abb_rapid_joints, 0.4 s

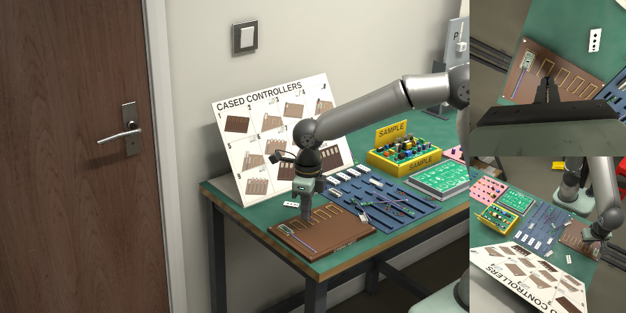R joints -11 16 31 105 -9 62 11, 409 275 46, 0 -1 -100, 56 -83 0, 4. Torso joints 283. Camera -548 1130 857, 74 -50 -45, -56 -83 -2
MoveAbsJ [-10.5,15.7,31.1,104.9,-9.3,62.2,10.9], vmax, fine, tool0;
g_MoveTo 3.7;
Set_torso [282.9];

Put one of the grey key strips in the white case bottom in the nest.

MoveAbsJ [-20.3,21.9,25.4,96.2,-9.9,64.0,46.5], vmax, fine, tool0;
g_MoveTo 0.0;
